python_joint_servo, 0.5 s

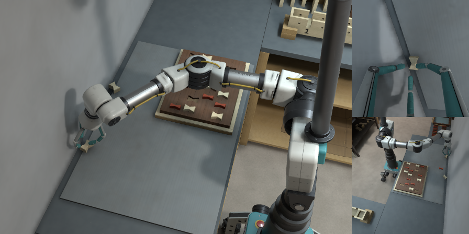R joints 100 3 -89 58 75 -81 -76, 830 40 863, 31 -1 -95, -63 75 -21, 36, tips 0 -24 199, 21 12 199, -21 13 200. Torso joints 227. Base. Camera 253 930 2259, 15 -61 -78, -96 -27 2
arm.servo_j([1.744, 0.057, -1.558, 1.017, 1.308, -1.419, -1.321])
arm.gripper.move(0.036)
arm.move_thumb(0.000, -0.024, 0.199)
arm.move_index(0.021, 0.012, 0.199)
arm.move_middle(-0.021, 0.013, 0.200)
torso.move(0.227)
base.move(0.000, 0.000, 0.000)

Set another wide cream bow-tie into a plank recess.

arm.servo_j([1.738, 0.062, -1.559, 1.026, 1.302, -1.413, -1.314])
arm.move_middle(-0.022, 0.012, 0.200)
